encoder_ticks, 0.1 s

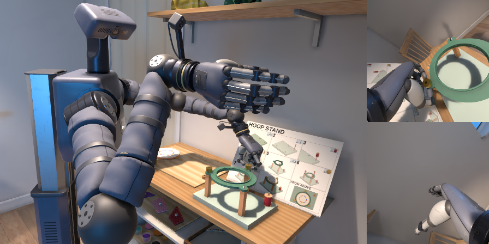R joints 33 66 15 142 15 -108 136, 427 -469 556, 99 -13 0, -13 -99 -7, 96, tips 15 -12 123, 21 106 124, 4 106 125, -13 107 122, -28 104 102. L joints 74 32 -81 81 84 -52 -13, 614 70 131, 0 1 -100, -53 85 0, 19, tips 17 -23 106, 17 -71 108, 7 -44 67, -10 -40 59, -21 -40 53. Torso joints 717. Base. Camera 227 -932 600, 11 96 -26, 99 -10 4
2422,2801,2213,3660,2214,821,3592,96,15,-12,123,21,106,124,4,106,125,-13,107,122,-28,104,102,2888,2411,1131,2969,2999,1452,1903,19,17,-23,106,17,-71,108,7,-44,67,-10,-40,59,-21,-40,53,717,0,0,2048

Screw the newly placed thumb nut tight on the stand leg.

2423,2801,2213,3659,2214,821,3593,96,15,-12,123,21,106,124,4,106,125,-13,107,122,-28,104,102,2898,2425,1100,3052,2791,1450,2280,19,16,-23,106,17,-71,108,7,-44,73,-10,-41,62,-21,-39,56,717,0,0,2048
